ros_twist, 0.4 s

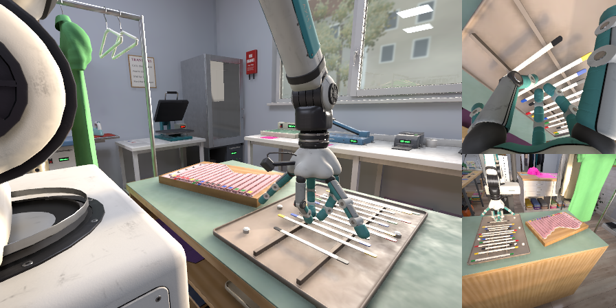R 526 7 64, 0 -5 -100, 100 1 0, 16, tips 0 -16 147, 112 -37 129, 10 13 146, -10 13 147, -113 -36 129. Base. Camera 100 -234 299, 62 75 -21, 77 -64 -2

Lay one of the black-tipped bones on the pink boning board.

twist: {linear: {x: -0.080, y: -0.019, z: -0.085}, angular: {x: 0.00, y: 0.00, z: -0.02}}
gripper: {position: 0.016}
thumb: {thumb_x: 0.000, thumb_y: 0.000, thumb_z: 0.000}
index: {index_x: 0.000, index_y: 0.000, index_z: 0.000}
middle: {middle_x: 0.000, middle_y: 0.000, middle_z: 0.000}
ring: {ring_x: 0.000, ring_y: 0.000, ring_z: 0.000}
little: {little_x: 0.000, little_y: 0.000, little_z: 0.000}
cmd_vel: {linear: {x: 0.000, y: 0.000}, angular: {z: 0.000}}
